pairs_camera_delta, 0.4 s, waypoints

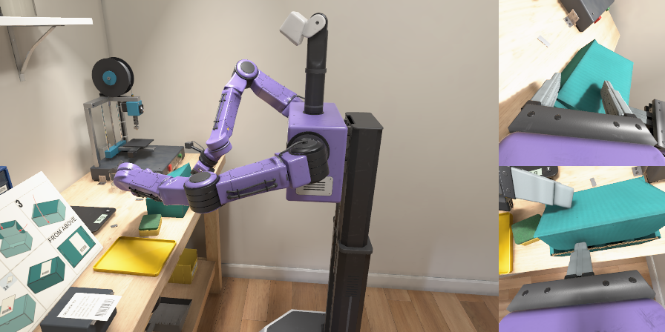R -231 74 1344, -59 72 36, 11 -37 92, 0. L -355 78 1332, 14 20 97, 78 -62 2, 77. Base. Camera 670, -1 -93 -37

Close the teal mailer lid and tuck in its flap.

R: position x=+1 y=+5 z=+2 rotation rx=+0.2 ry=+0.0 rz=+0.1 | L: position x=+3 y=+5 z=+0 rotation rx=-0.1 ry=+1.5 rz=+4.8 grip=-1 | base forward=+0 left=+0 turn_left=+0.0
